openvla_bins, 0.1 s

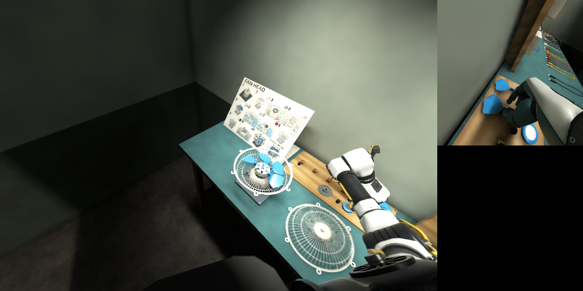R 602 208 726, 20 56 81, 63 55 -54, 6, tips 15 32 124, 15 61 126, 6 44 74, -10 40 66, -21 39 59. Base. Head -15 46. Camera 708, 0 -69 -72

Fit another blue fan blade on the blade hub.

128 130 131 129 128 128 15 128 128 128 128 128 128 128 128 128 128 128 128 128 128 128 128 128 128 128 128
